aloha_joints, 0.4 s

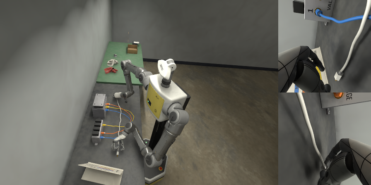R joints 13 83 -103 113 -19 -84 110, 214 -623 880, -23 -68 -69, 95 -32 0, 3, tips 18 38 122, 18 66 123, 7 49 67, -11 48 60. L joints 25 17 -85 101 -26 -109 49, 443 70 911, 22 69 -69, -95 31 0, 21, tips 15 -24 122, 17 -76 123, 7 -47 80, -11 -44 71. Torso joints 915. Base. Camera 642 624 2108, -39 -65 -65, -90 43 10
[0.445, 0.291, -1.484, 1.771, -0.461, -1.906, 0.856, 0.20, 0.015, -0.024, 0.122, 0.017, -0.076, 0.123, 0.007, -0.047, 0.080, -0.011, -0.044, 0.071, 0.219, 1.447, -1.793, 1.964, -0.336, -1.464, 1.916, 0.03, 0.018, 0.038, 0.122, 0.018, 0.066, 0.123, 0.007, 0.049, 0.067, -0.011, 0.048, 0.060, 0.915, 0.000, 0.000, 0.000]

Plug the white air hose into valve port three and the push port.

[0.447, 0.303, -1.500, 1.767, -0.464, -1.872, 0.855, 0.21, 0.015, -0.024, 0.122, 0.017, -0.077, 0.123, 0.007, -0.047, 0.080, -0.011, -0.044, 0.070, 0.219, 1.447, -1.793, 1.964, -0.335, -1.465, 1.916, 0.00, 0.021, 0.056, 0.114, 0.020, 0.054, 0.118, 0.007, 0.049, 0.066, -0.011, 0.048, 0.060, 0.915, 0.000, 0.000, 0.000]
